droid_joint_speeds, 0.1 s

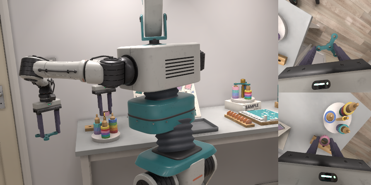R joints 95 11 -104 69 -81 79 64, 535 -44 113, 0 0 -100, 12 99 0, 45. L joints 97 40 -115 76 -79 72 39, 548 287 78, -1 1 -100, -11 99 1, 76. Torso joints 380. Base. Camera -743 801 509, 74 -64 -19, -66 -75 -5

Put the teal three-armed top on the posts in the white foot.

[0.19, -0.01, 0.11, 0.07, 0.11, 0.19, 0.08, 0.77, 0.00, 0.00, 0.00, -0.01, 0.00, 0.00, 0.00, 0.52, 0.000, 0.000, 0.000, 0.00]
